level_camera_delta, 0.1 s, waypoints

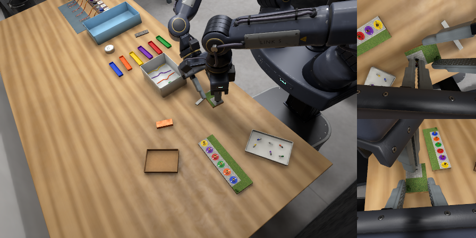R 23 582 479, 37 62 -69, -89 1 -46, 39. L 47 565 447, 0 100 0, 2 0 100, 4. Camera 691, -11 83 54, 99 13 0

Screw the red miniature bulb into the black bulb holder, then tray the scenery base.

R500499500500500500490 L500501500500499500507
